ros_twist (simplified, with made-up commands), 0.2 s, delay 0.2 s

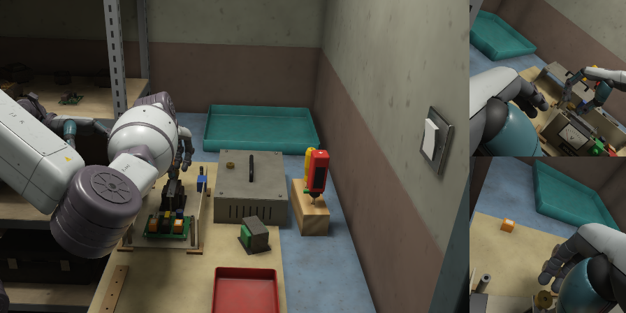R 596 -127 905, 1 0 -100, 86 51 1, 33, tips 17 30 153, 34 83 154, 9 83 155. L 417 43 935, 7 -92 -39, -100 -7 0, 105, tips 21 5 153, 30 -121 155, 6 -121 154. Base. Camera 77 -1203 1549, 50 74 -45, 84 -54 3

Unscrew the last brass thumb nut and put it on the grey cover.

right_twist: {linear: {x: 0.000, y: 0.000, z: 0.000}, angular: {x: 0.00, y: 0.00, z: 0.00}}
right_gripper: {position: 0.028}
right_thumb: {thumb_x: 0.000, thumb_y: 0.000, thumb_z: 0.000}
right_index: {index_x: 0.000, index_y: -0.005, index_z: 0.000}
right_middle: {middle_x: 0.000, middle_y: -0.010, middle_z: 0.000}
left_twist: {linear: {x: 0.000, y: 0.000, z: 0.000}, angular: {x: 0.00, y: 0.00, z: 0.00}}
left_gripper: {position: 0.105}
left_thumb: {thumb_x: 0.000, thumb_y: 0.000, thumb_z: 0.000}
left_index: {index_x: 0.000, index_y: 0.000, index_z: 0.000}
left_middle: {middle_x: 0.000, middle_y: 0.000, middle_z: 0.000}
cmd_vel: {linear: {x: 0.000, y: 0.000}, angular: {z: 0.00}}
